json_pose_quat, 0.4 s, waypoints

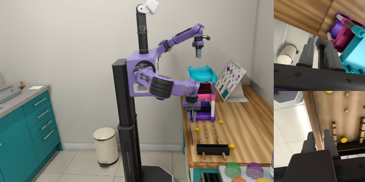R 333 -231 956, -1 0 -100, 100 0 -1, 22. L 440 361 1217, 0 -1 -100, 24 -97 1, 25. Base. Camera 232 -1342 1550, -17 93 -33, 98 15 -9
{"right": {"position": [0.333, -0.231, 0.956], "rotation": [0.003, -0.706, -0.708, 0.000], "gripper": 0.022}, "left": {"position": [0.440, 0.361, 1.217], "rotation": [0.003, 0.993, 0.120, -0.001], "gripper": 0.025}, "base": [0.000, 0.000, 0.000]}

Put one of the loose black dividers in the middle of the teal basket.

{"right": {"position": [0.330, -0.264, 0.901], "rotation": [0.003, -0.711, -0.703, 0.004]}, "left": {"rotation": [0.001, 0.993, 0.117, 0.003]}}
